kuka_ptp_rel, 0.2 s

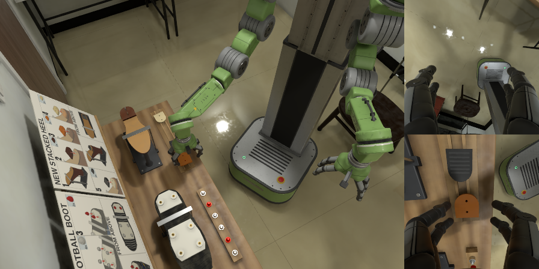R joints 2 3 48 39 145 109 -7, 547 -209 794, 0 0 -100, -87 49 0, 74, tips 19 -45 146, 18 45 146, -18 45 146, -18 -45 147. L joints 22 -40 96 60 67 -156 135, 398 326 987, 0 0 -100, 0 -100 0, 126, tips 18 74 147, 18 -74 147, -18 -74 147, -18 74 147. Torso joints 745. Base. Camera 971 230 1922, -41 -34 -85, -60 80 -3

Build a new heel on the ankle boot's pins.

R: PTP_REL {A1 0.48, A2 2.61, A3 -1.64, A4 -1.50, A5 0.30, A6 -0.63, A7 0.34}
R: GRIP(74.5)
L: PTP_REL {A1 -0.02, A2 0.05, A3 -0.01, A4 -0.04, A5 -0.01, A6 0.01, A7 0.01}
